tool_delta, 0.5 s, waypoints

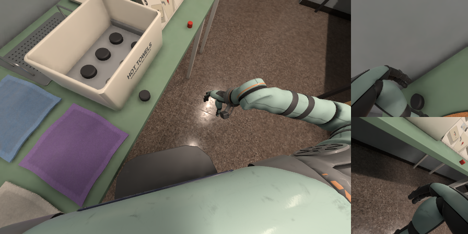R 184 487 212, 4 98 -19, -46 19 87, 73, tips 12 -3 104, 18 82 105, 3 82 106. L -837 344 -45, 2 100 0, 99 -1 -15, 65, tips 13 0 105, 18 -78 105, 3 -78 105. Base. Camera 1238, 5 95 31, 100 -5 0

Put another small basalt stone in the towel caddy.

R500500500500500500501t500500500i500501500m500500500 L457449539501499490499t500500500i500500500m500500500 B500500500
